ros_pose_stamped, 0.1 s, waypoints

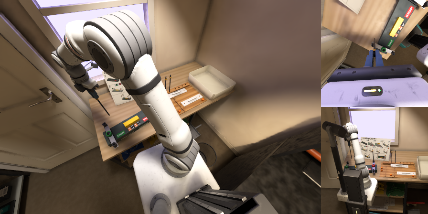R 508 302 325, 0 -1 -100, -73 -68 0, 6. Base. Head -23 54. Camera -9 121 776, 54 -23 -81, -39 -92 0
pose: {position: {x: 0.5076, y: 0.3020, z: 0.3251}, orientation: {x: 0.917, y: -0.399, z: 0.002, w: 0.003}}
gripper: {position: 0.0062}
base: {forward: 0.0000, left: 0.0000, turn_left: 0.000}
head: {pan: -0.400, tilt: 0.939}

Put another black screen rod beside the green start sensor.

pose: {position: {x: 0.4864, y: 0.3450, z: 0.3212}, orientation: {x: 0.912, y: -0.410, z: -0.004, w: 0.004}}
gripper: {position: 0.0004}
base: {forward: 0.0006, left: 0.0000, turn_left: 0.000}
head: {pan: -0.392, tilt: 0.938}
